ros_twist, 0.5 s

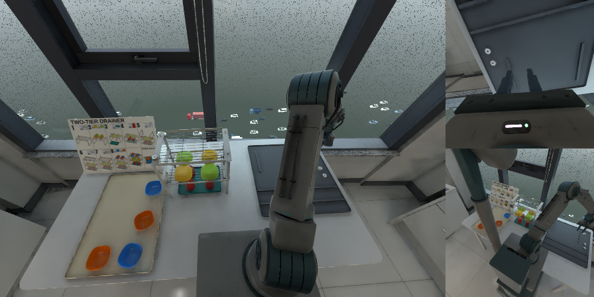R 508 -318 165, -3 -2 -100, 13 99 -2, 31. Base. Camera 2 145 790, 66 -4 -75, -6 -100 0

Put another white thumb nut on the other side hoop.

twist: {linear: {x: 0.000, y: -0.186, z: -0.159}, angular: {x: 0.04, y: -0.03, z: 0.18}}
gripper: {position: 0.031}
cmd_vel: {linear: {x: 0.000, y: 0.000}, angular: {z: 0.000}}
